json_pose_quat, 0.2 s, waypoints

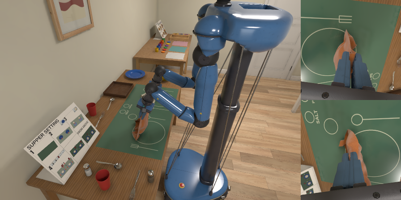R 402 -47 998, 29 2 -96, -95 -12 -29, 2. L 401 187 999, 29 -2 -96, 95 -11 29, 10. Base. Camera 124 1017 1719, 21 -80 -56, -97 -25 -1
{"right": {"position": [0.402, -0.047, 0.998], "rotation": [0.104, -0.742, 0.655, -0.102], "gripper": 0.002}, "left": {"position": [0.401, 0.187, 0.999], "rotation": [0.105, 0.737, 0.659, 0.105], "gripper": 0.010}, "base": [0.000, 0.000, 0.000]}

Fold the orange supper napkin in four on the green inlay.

{"right": {"position": [0.409, -0.051, 1.023], "rotation": [0.125, -0.726, 0.665, -0.123], "gripper": 0.000}, "left": {"position": [0.409, 0.184, 1.026], "rotation": [0.126, 0.722, 0.669, 0.126], "gripper": 0.005}, "base": [0.000, 0.000, 0.001]}
